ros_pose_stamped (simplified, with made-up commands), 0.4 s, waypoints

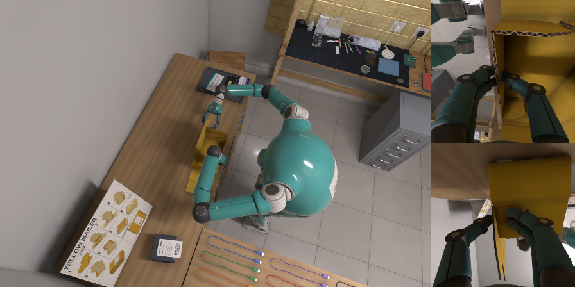R 506 -123 104, -2 94 -34, -100 -2 -1, 22, tips 0 -25 145, 12 14 146, -12 14 146. L 387 35 44, -8 -27 -96, 100 -3 -7, 0, tips 0 4 144, 12 -10 146, -12 -9 146. Base. Camera 244 689 1510, 12 -45 -88, -94 -33 4
right_pose: {position: {x: 0.5062, y: -0.1233, z: 0.1042}, orientation: {x: -0.587, y: 0.571, z: 0.409, w: 0.403}}
right_gripper: {position: 0.0217}
right_thumb: {thumb_x: 0.0000, thumb_y: -0.0250, thumb_z: 0.1452}
right_index: {index_x: 0.0115, index_y: 0.0140, index_z: 0.1461}
right_middle: {middle_x: -0.0115, middle_y: 0.0135, middle_z: 0.1456}
left_pose: {position: {x: 0.3873, y: 0.0347, z: 0.0439}, orientation: {x: 0.707, y: 0.693, z: -0.124, w: 0.072}}
left_gripper: {position: 0.0000}
left_thumb: {thumb_x: 0.0000, thumb_y: 0.0036, thumb_z: 0.1439}
left_index: {index_x: 0.0115, index_y: -0.0100, index_z: 0.1464}
left_middle: {middle_x: -0.0115, middle_y: -0.0092, middle_z: 0.1461}
base: {forward: 0.0000, left: 0.0000, turn_left: 0.000}

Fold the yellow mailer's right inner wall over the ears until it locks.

right_pose: {position: {x: 0.5033, y: -0.1099, z: 0.1116}, orientation: {x: -0.587, y: 0.566, z: 0.414, w: 0.404}}
right_gripper: {position: 0.0236}
right_thumb: {thumb_x: 0.0000, thumb_y: -0.0253, thumb_z: 0.1451}
right_index: {index_x: 0.0115, index_y: 0.0139, index_z: 0.1462}
right_middle: {middle_x: -0.0115, middle_y: 0.0155, middle_z: 0.1464}
left_pose: {position: {x: 0.3885, y: 0.0356, z: 0.0371}, orientation: {x: 0.707, y: 0.693, z: -0.123, w: 0.072}}
left_thumb: {thumb_x: 0.0000, thumb_y: -0.0241, thumb_z: 0.1252}
left_index: {index_x: 0.0115, index_y: 0.0154, index_z: 0.1331}
left_middle: {middle_x: -0.0115, middle_y: 0.0147, middle_z: 0.1333}
